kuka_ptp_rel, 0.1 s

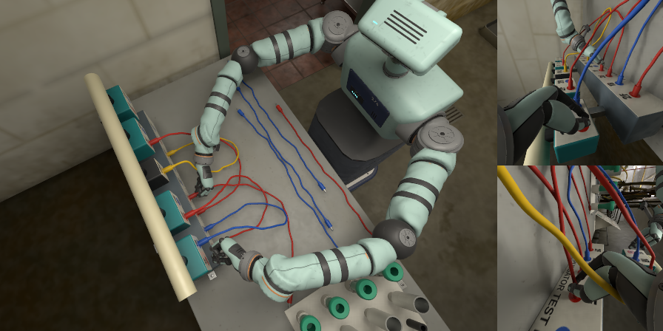R joints 94 39 -74 60 115 -30 -68, 753 -32 53, 69 8 -72, -1 99 10, 0, tips 16 31 103, 14 46 104, 5 38 53. L joints 101 53 -64 50 138 -58 -79, 779 188 199, 70 -7 -71, 0 100 -10, 0, tips 12 -34 104, 15 -43 106, 5 -37 57. Torso joints 131. Base. Camera 694 240 912, -15 -30 -94, -87 50 -2

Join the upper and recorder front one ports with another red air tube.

R: PTP_REL {A1 0.05, A2 -0.19, A3 -0.01, A4 -0.18, A5 -0.03, A6 -0.01, A7 0.03}
L: PTP_REL {A1 -0.01, A2 -0.06, A3 0.03, A4 -0.12, A5 0.03, A6 -0.05, A7 -0.06}
